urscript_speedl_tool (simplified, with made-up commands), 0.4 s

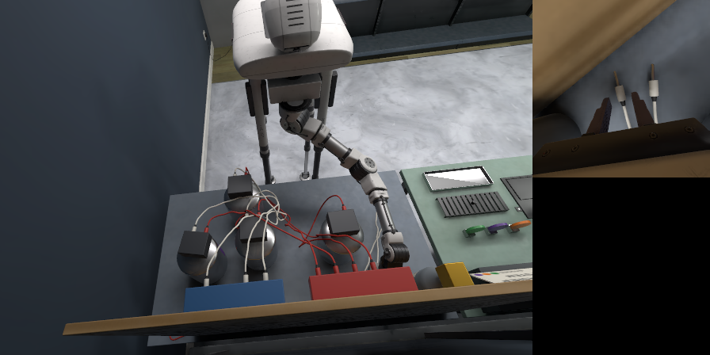R 351 1135 164, -15 91 -38, -93 0 36, 36. Base. Camera 1910, -8 84 54, 100 9 0

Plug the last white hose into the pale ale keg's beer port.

speedl(in_tool([0.000, 0.004, 0.053, 0.04, 0.00, -0.08]), a=5)
rq_move(171)
set_base([0.000, 0.000, 0.000])
